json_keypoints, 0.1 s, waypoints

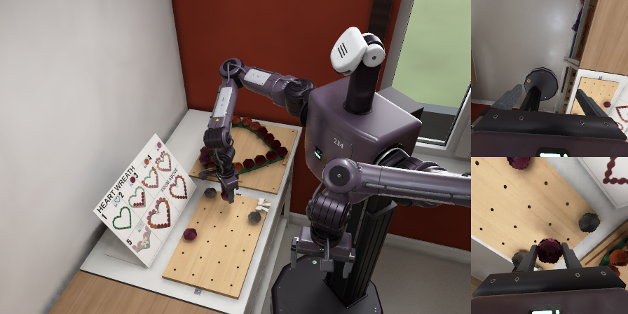R 329 -301 89, 0 0 -100, -5 -100 0, 49. L 370 256 385, 0 0 -100, 72 -70 0, 110. Base. Camera 768 614 1213, -34 -65 -67, -87 50 -4
{"right": {"points": [329.6, -301.0, 208.8, 331.0, -266.4, 88.9, 327.7, -334.9, 88.8]}, "left": {"points": [370.6, 256.2, 505.1, 417.0, 210.5, 385.2, 323.9, 301.2, 385.0]}, "base": [0.0, 0.0, 0.000]}

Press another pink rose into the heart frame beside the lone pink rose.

{"right": {"points": [290.1, -391.4, 209.0, 291.4, -364.0, 89.0, 288.2, -418.5, 88.9]}, "left": {"points": [371.3, 255.9, 504.8, 417.1, 210.0, 384.7, 325.1, 301.9, 384.9]}, "base": [0.1, -0.5, 0.001]}
